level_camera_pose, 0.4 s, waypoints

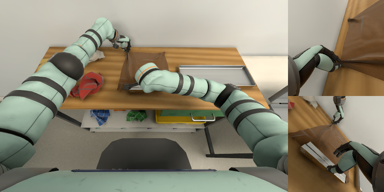R 7 451 310, 0 100 2, 1 -2 100, 42, tips 13 12 104, 18 66 105, 3 67 105. L -107 484 577, 2 100 2, -72 3 -70, 0, tips 12 -36 103, 18 -47 105, 3 -46 104. Base. Head 0 55. Camera 1355, 0 88 47, 100 0 0
R502613327500600502501498600042t500500500i500500500m500500500 L473621394502600502428503430000t500500500i500500500m500500500 B500500500 E500500

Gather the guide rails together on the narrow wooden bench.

R502613327500600503500497600042t499500500i500499500 L473621394502600501428502430000t501490496i499507497m500501499 E499500
